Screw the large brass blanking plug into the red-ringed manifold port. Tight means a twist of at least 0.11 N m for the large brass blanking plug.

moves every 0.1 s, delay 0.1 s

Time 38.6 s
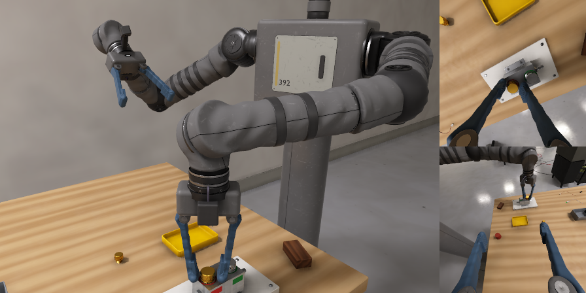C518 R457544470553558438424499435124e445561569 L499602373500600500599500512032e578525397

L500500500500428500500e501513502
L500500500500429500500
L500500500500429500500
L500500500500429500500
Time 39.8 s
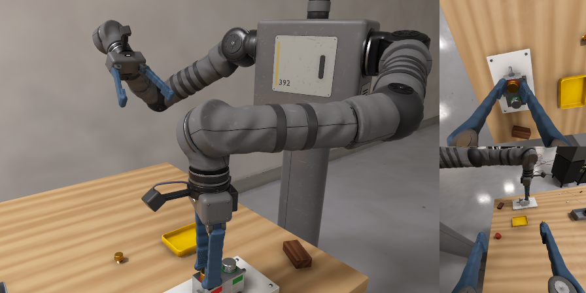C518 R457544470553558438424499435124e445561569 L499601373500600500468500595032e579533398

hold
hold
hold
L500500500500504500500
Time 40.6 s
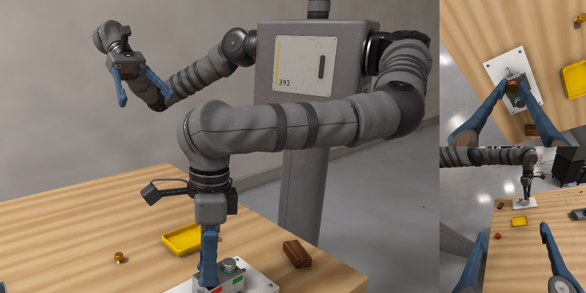C518 R457544470553558438424499435124e445561569 L499601373500600500499500600024e579532398

L500500500500570499500
L500500500500571499500
L500500500500572500500
L500500500500572500500
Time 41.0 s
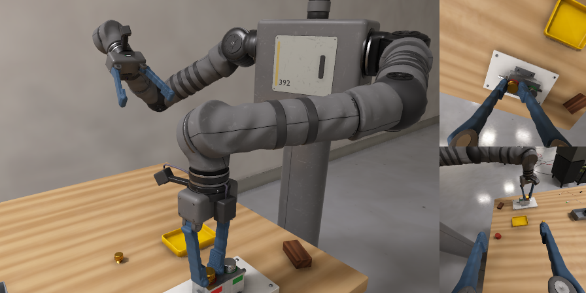C518 R457544470553558438424499435124e445561569 L499602373500600500572500570024e579528397

L500500500500572500500
L500500500500571500500e499494499
L500500500499571500500
L500500500499571500500
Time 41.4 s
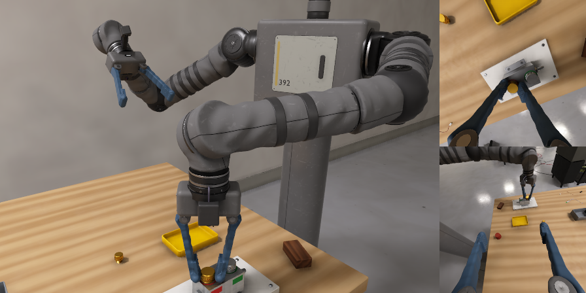C518 R457544470553558438424499435124e445561569 L499602373500600500600500494024e578525397

L500500500499572500500
L500500500500572500500
L500500500500571500500
L500500500500571500500
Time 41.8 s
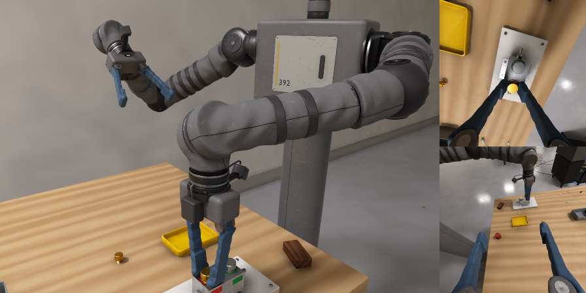C518 R457544470553558438424499435124e445561569 L499602373500600500554500416024e578522396

L500500500500571500500
L500500500499572500500
L500500500499572500500
L500500500500572500500
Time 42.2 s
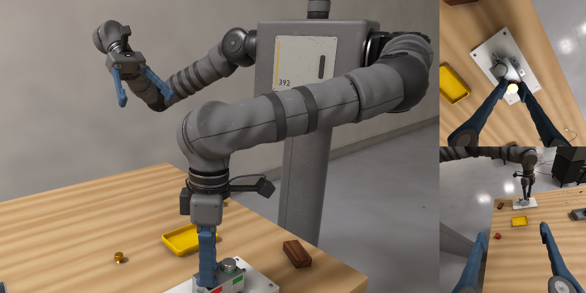C518 R457544470553558438424499435124e445561569 L499602373500600500484500401024e578520396

L500500500500571500500
L500500500499571500500
L500500500499571500500
L500500500500572500500
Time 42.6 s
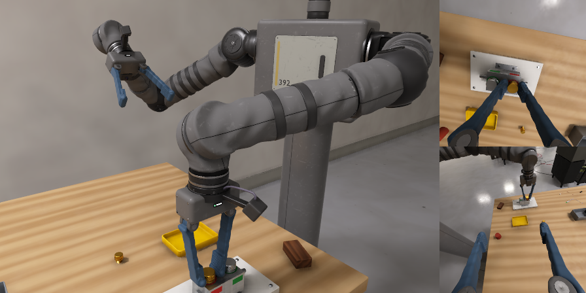C518 R457544470553558438424499435124e445561569 L499602373500600500417500445024e577517397

L500500500500572500500e500498500
L500500500500568500500
L500500500500548500500
L500500500500526500500
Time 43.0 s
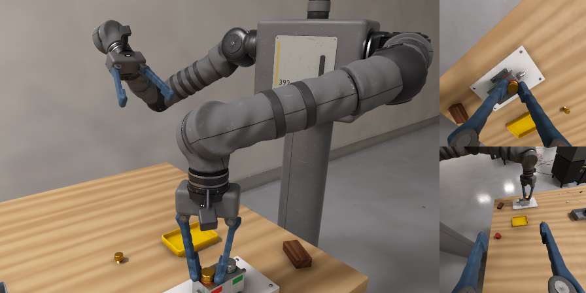C518 R457544470553558438424499435124e445561569 L499602373500600500404500528024e576516397

hold
hold
hold
hold
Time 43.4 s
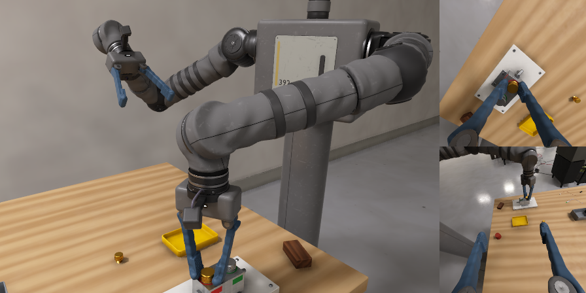C518 R457544470553558438424499435124e445561569 L499602373500600500407500536024e576516397

L500500500500500500510
L500500500500500500507
hold
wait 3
L500500500500488500500
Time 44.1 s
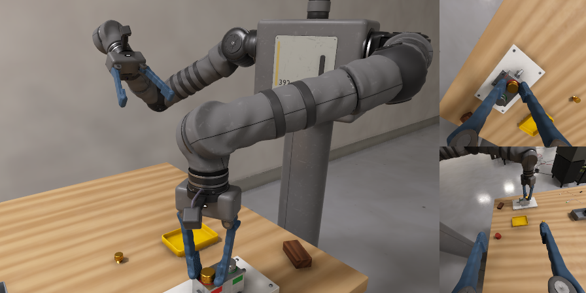C518 R457544470553558438424499435124e445561569 L499602373500600500407500536031e576516397

L500500500500466500500
L500500500500446500500
L500500500500435500500
L500500500500432500500
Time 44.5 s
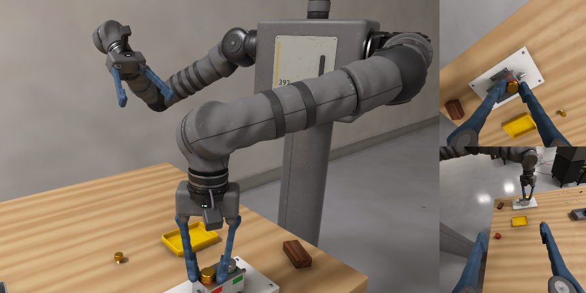C518 R457544470553558438424499435124e445561569 L499602373500600500400500496031e576516397

L500500500500431500500
L501500500500430500500
L500500500499430500500
L500499500499430500500
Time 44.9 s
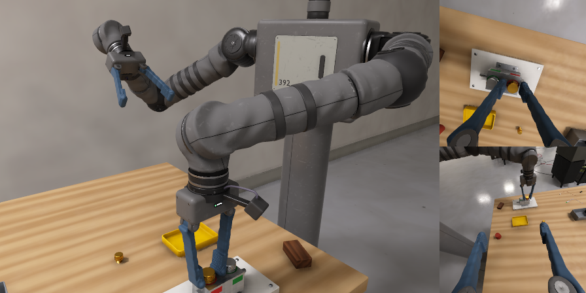C518 R457544470553558438424499435124e445561569 L499602373500600500433501425031e577518397

L500500500499430500500e503508499
L500500500500430501500e504509499
L500500500500430501500e503510499
L500500500500431500500
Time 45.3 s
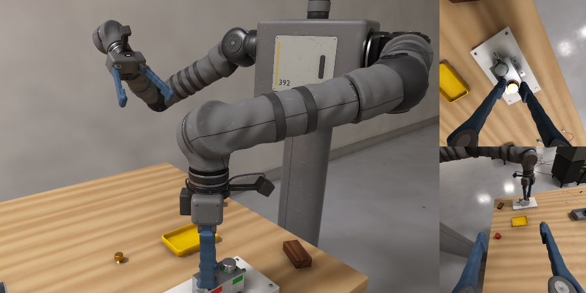C518 R457544470553558438424499435124e445561569 L499602373500600500509500400031e578520396

L500499500500431500500
L500500500500430500500
L500500500500430500500
L500500500500430500500
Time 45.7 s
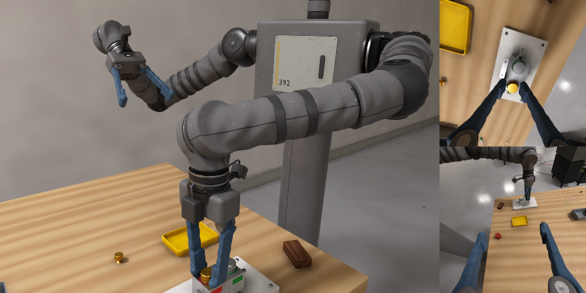C518 R457544470553558438424499435124e445561569 L499602373500600500584500446031e578523396

L500500500500430500500
L500500500500430500500
L500500500500430500500
L500500500500430500500
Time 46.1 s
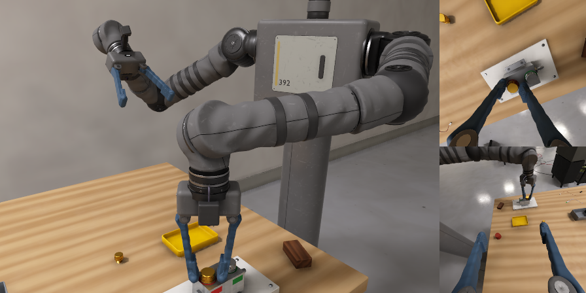C518 R457544470553558438424499435124e445561569 L499602373500600500599500514031e579525397

L500500500500430500500
L500500500500430500500e501512502
L500500500500430500500e500513502
L500500500500443500500
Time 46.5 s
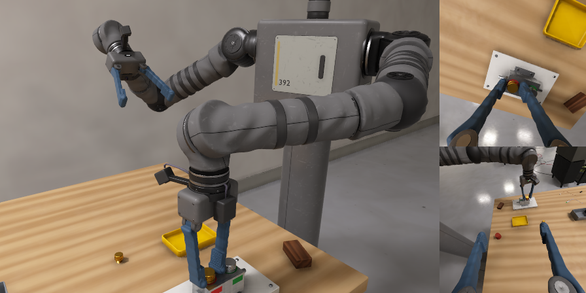C518 R457544470553558438424499435124e445561569 L499601373500600500557500582031e579528397

L500500500500464500500
L500500500
hold
L500500500500499500469
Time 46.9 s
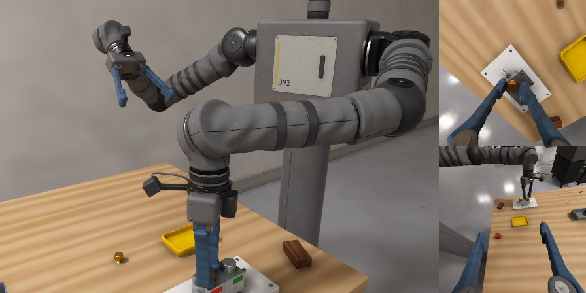C518 R457544470553558438424499435124e445561569 L499601373500600500519500598031e579530397

L500500500
hold
hold
hold
hold
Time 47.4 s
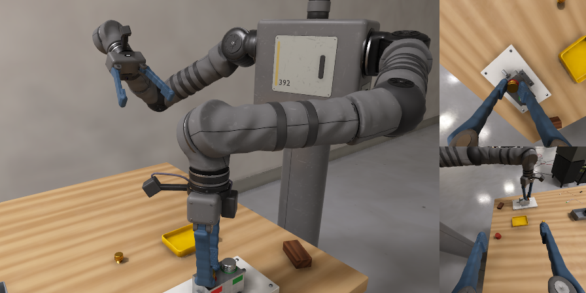C518 R457544470553558438424499435124e445561569 L499601373500600500519500598024e579531397

L500500500500513500500
L500500500500535500500
L500500500500554500500
L500500500500565500500
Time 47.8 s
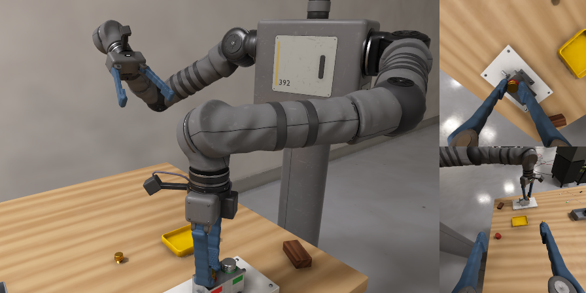C518 R457544470553558438424499435124e445561569 L499601373500600500540500591024e579529397

L500500500500569500500
L500500500499570500500
L500500500499571500500
L500500500499571500500
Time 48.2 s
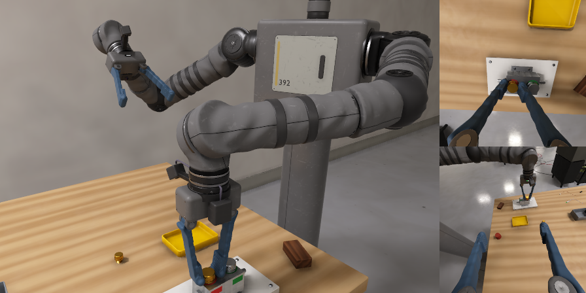C518 R457544470553558438424499435124e445561569 L499601373500600500590500545024e579526397

L500500500500571500500
L500500500500571500500
L500500500500571500500
L500500500500571500500
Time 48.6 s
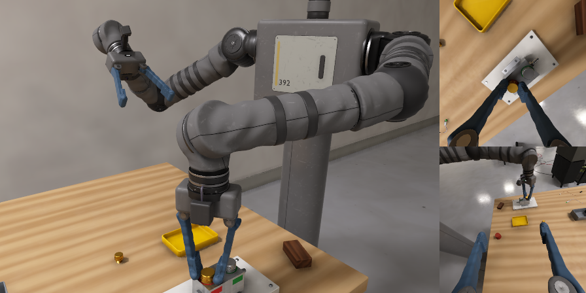C518 R457544470553558438424499435124e445561569 L499602373500600500589500455024e578522396

L500500500500570500500
L500500500500570500500
L500500500500571500500e500496500
L500500500500571500500
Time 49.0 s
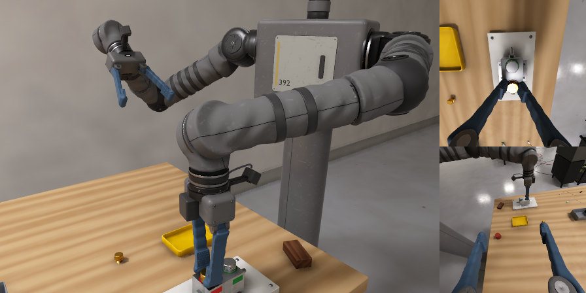C518 R457544470553558438424499435124e445561569 L499602373500600500538500407024e578520396

L500500500500571500500
L500500500500571500500
L500500500500571500500
L500500500500571500500
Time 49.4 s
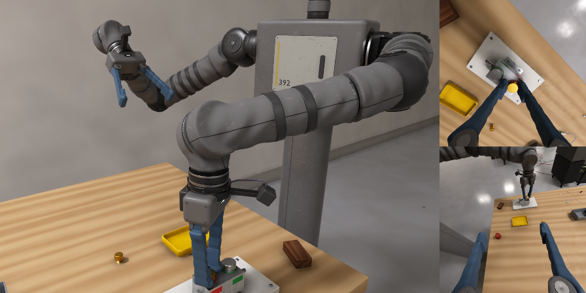C518 R457544470553558438424499435124e445561569 L499602373500600500457500410024e577519397

L500500500500571500500
L500500500500571500500
L500500500500566500500
L500500500500557500500
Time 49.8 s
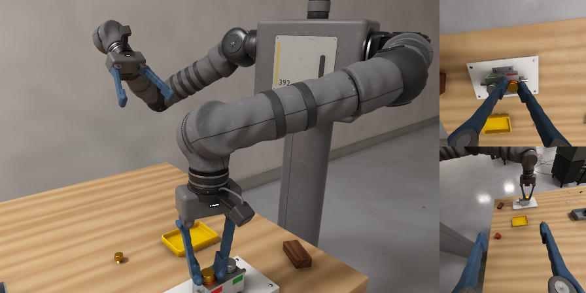C518 R457544470553558438424499435124e445561569 L499602373500600500402500480024e577516397

L500500500500545500500
L500500500500534500500
L500500500500523500500
hold
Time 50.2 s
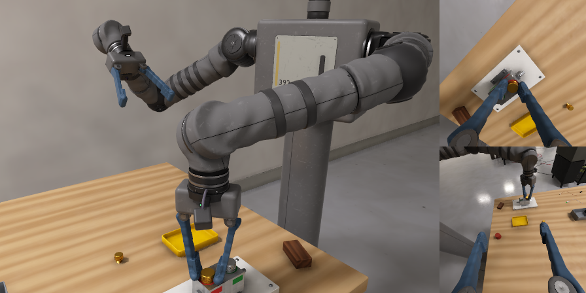C518 R457544470553558438424499435124e445561569 L499602373500600500403500525024e576516397

hold
hold
hold
L500500500500502500510
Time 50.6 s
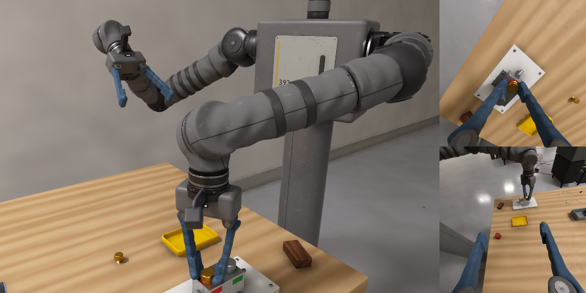C518 R457544470553558438424499435124e445561569 L499602373500600500406500535024e576515397

L500500500500502500509
hold
hold
hold
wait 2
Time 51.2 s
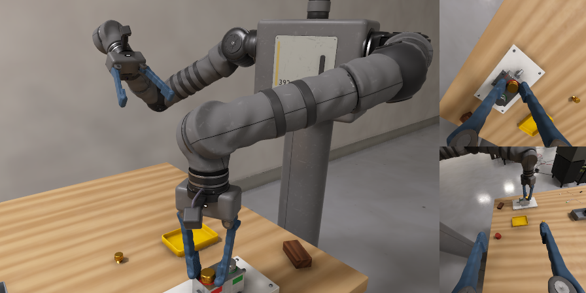C518 R457544470553558438424499435124e445561569 L499602373500600500407500536033e576515397

hold
L500495500
L501488500500500500503
L501475501500499501503
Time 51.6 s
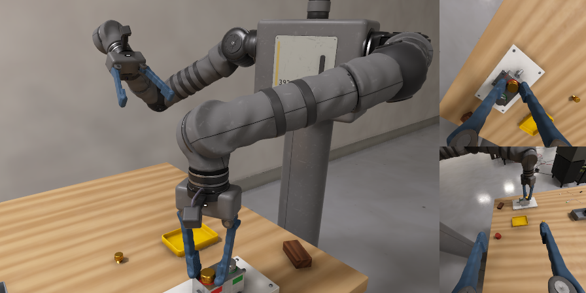C518 R457544470553558438424499435124e445561569 L499600373500600500407500536033e577514397

L502465502499498502527
L504457504497494506500
L506456506496490510540e540477484
L508460507495486514537
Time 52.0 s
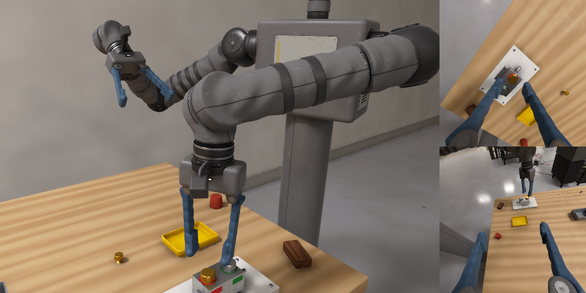C518 R457544470553558438424499435124e445561569 L500589374496600498405497533059e581509395

L507467508495485516530
L507474508495485517500
L508478508496485518518
L509481509497485518500
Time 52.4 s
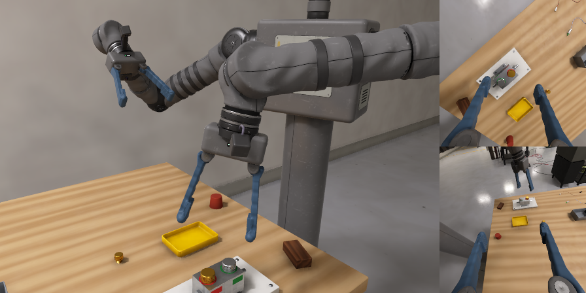C518 R457544470553558438424499435124e445561569 L503578376477596488403478515117e601504388

L510483509498485519507
L511484510498485519500
L512485511499486519500
L512486512500488517500
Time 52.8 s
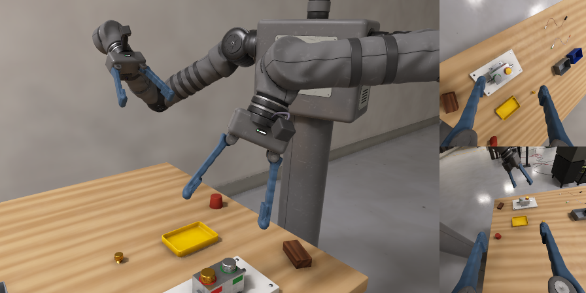C518 R457544470553558438424499435124e445561569 L506573379461590480408460501124e612505386

L511489512500490515500
L509492509500492512500
L507495507500495508500
hold
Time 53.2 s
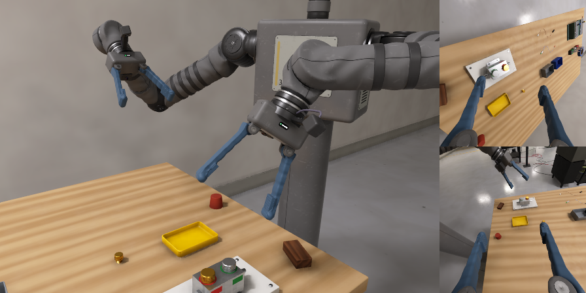C518 R457544470553558438424499435124e445561569 L510569383448582475417445490124e626509386

L502499502501499502500
hold
L500500500
hold
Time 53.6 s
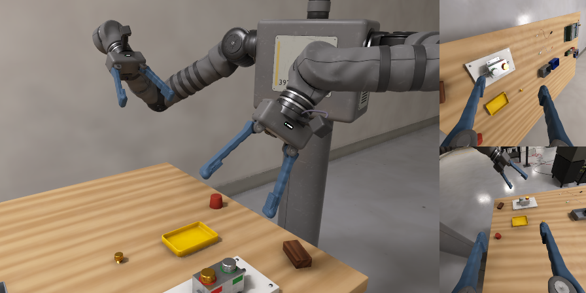C518 R457544470553558438424499435124e445561569 L510569383447581475418443489124e627510386

hold
hold
hold
hold
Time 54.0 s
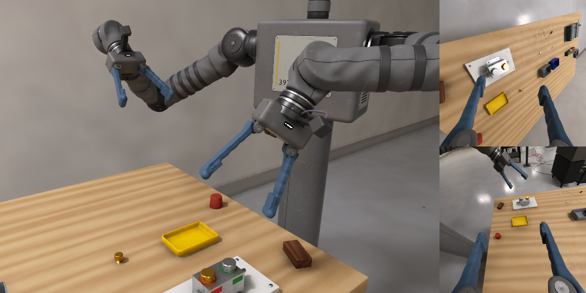C518 R457544470553558438424499435124e445561569 L510569383447581475418443489124e627510386

hold
hold
hold
hold
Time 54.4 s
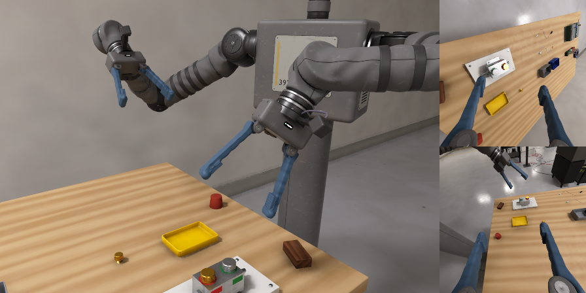C518 R457544470553558438424499435124e445561569 L510569383447581475418443489124e627510386

done
